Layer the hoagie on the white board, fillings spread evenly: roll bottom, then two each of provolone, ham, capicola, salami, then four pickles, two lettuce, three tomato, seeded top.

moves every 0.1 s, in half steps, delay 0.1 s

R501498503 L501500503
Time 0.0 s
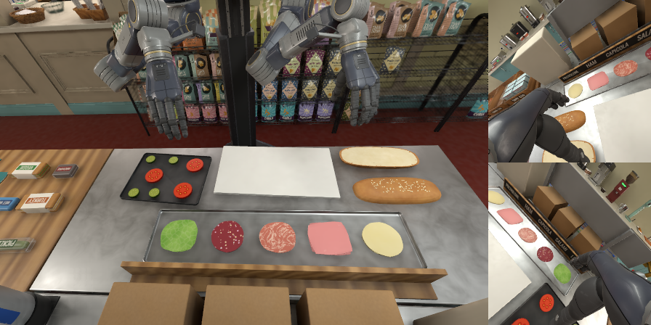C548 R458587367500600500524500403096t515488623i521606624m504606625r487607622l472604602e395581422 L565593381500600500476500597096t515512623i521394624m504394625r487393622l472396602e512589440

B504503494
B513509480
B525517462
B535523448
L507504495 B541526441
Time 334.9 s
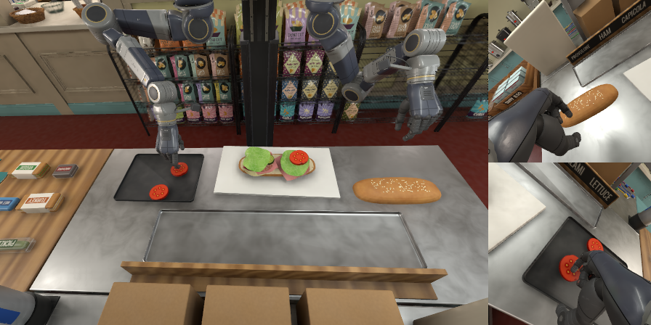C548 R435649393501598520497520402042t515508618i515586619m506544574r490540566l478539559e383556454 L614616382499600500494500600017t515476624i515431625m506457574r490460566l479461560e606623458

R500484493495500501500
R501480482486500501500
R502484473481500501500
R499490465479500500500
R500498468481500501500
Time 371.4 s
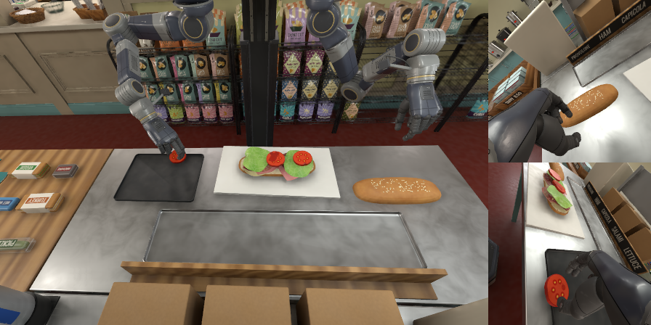C548 R430644395500600500586501450061t515511624i523587625m506587625r490540566l479539559e383571475 L613616382500600500494500600017t515476624i515431625m506457574r490460566l479461560e605622458

R503502502500430500500
R502506508500456500500
R501512510501476498500e500506484
R499520509499482497500e502510485
R500524504499486497500e503512483
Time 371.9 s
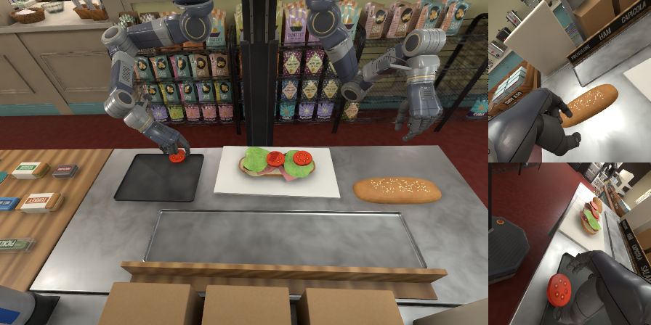C548 R431646396501600500599499488070t515505624i524589626m506589626r490540566l479539559e383576466 L614616382500600500494500600017t515476624i515431625m506457574r490460566l479461560e605622458

R501522503501492498500e503512488
R501516503
R499510502
R499506502
hold
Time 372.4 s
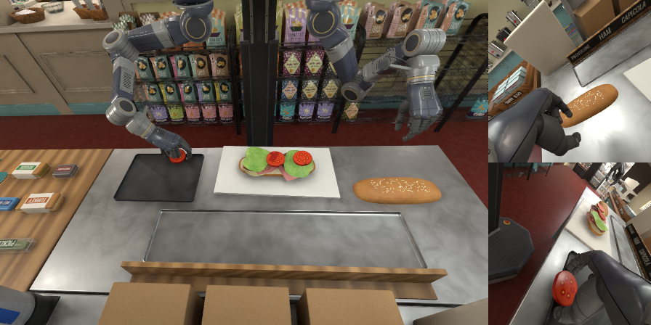C548 R431650396502600500600498492070t515505624i524589626m506589626r490540566l479539559e384578465 L614616382500600500494500600017t515476624i515431625m506457574r490460566l479461560e606622458

hold
Rt500505501i500499500m500498500
Rt500507501i500491500m500495500
Rt500506500
Rt500504500i500496500m500495500
Rt500503500i500497500m500495500
Rt500504500
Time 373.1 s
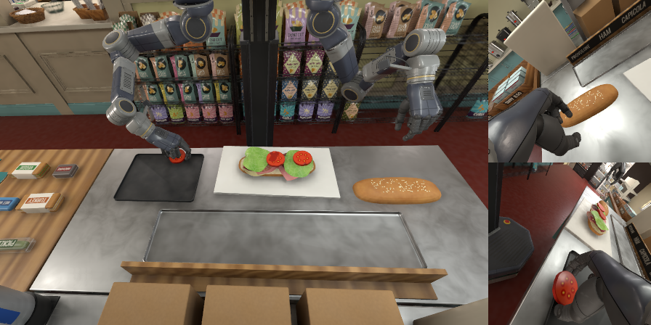C548 R431651396502600500600499492060t515508624i524583626m506584626r490540566l479539559e384578465 L614616382500600500494500600017t515476624i515431625m506457574r490460566l479461560e606622458

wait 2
Rt500505500
Rm500497499
Rt500509500i500495500m500495499r500500497l500500498
Rm500495499l501500497
Rt500509499i500495499m500495499r500500497
Rt500510499m500495499r500500497l501501497
